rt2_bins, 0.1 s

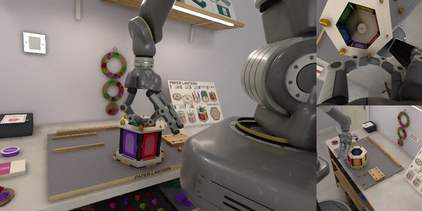R 407 -30 165, -4 -1 -100, -95 -32 5, 0, tips 0 -11 157, 30 117 163, 0 8 159, -30 117 163. Base. Camera 38 386 351, 58 -78 -21, -78 -61 10

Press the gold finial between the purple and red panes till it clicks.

0 128 128 126 128 128 128 255 128 128 128 128 128 128 128 127 128 128 128 128 128 128 128
